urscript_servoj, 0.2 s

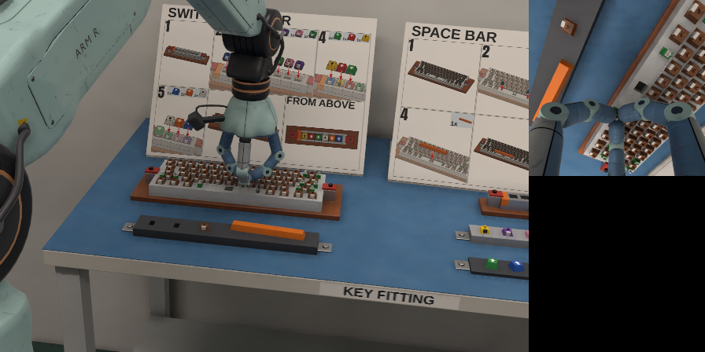R joints 14 53 65 2 55 -14, 602 -155 858, -1 0 -100, 100 -1 -1, 5, tips 0 -11 132, 10 5 133, -9 5 132. Torso joints 280. Base. Camera -449 -301 1387, 89 10 -44, 13 -99 4
servoj([0.2438, 0.9242, 1.1333, 0.0409, 0.9675, -0.2524])
rq_move(246)
set_thumb([0.000, -0.011, 0.132])
set_index([0.010, 0.005, 0.133])
set_middle([-0.009, 0.005, 0.132])
set_torso([0.280])
set_base([0.000, 0.000, 0.0000])

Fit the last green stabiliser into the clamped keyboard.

servoj([0.2585, 0.9715, 1.0401, 0.0393, 1.0079, -0.2644])
rq_move(255)
set_thumb([0.000, -0.009, 0.131])
set_index([0.006, 0.004, 0.131])
set_middle([-0.006, 0.004, 0.131])
